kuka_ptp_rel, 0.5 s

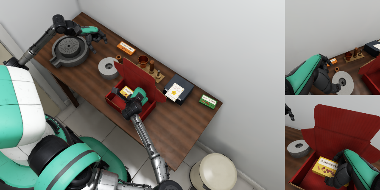R joints 62 62 -74 129 40 -54 84, 443 -80 930, 0 45 -89, 100 0 0, 34, tips 16 12 124, 15 78 126, 7 45 62, -10 43 56, -22 42 51. L joints 34 42 -13 114 55 -81 39, 525 191 1020, -1 -43 -90, -100 1 0, 42, tips 15 -8 124, 15 -86 125, 6 -44 74, -10 -40 66, -21 -39 59. Torso joints 276. Base. Camera 121 -411 1882, 34 28 -90, 63 -78 0

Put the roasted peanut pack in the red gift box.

R: PTP_REL {A1 -0.23, A2 -1.22, A3 -0.19, A4 -0.57, A5 -0.74, A6 0.16, A7 -0.45}
R: GRIP(18.8)
L: PTP_REL {A1 0.00, A2 0.00, A3 0.01, A4 -0.06, A5 0.02, A6 0.02, A7 -0.05}
L: GRIP(42.4)
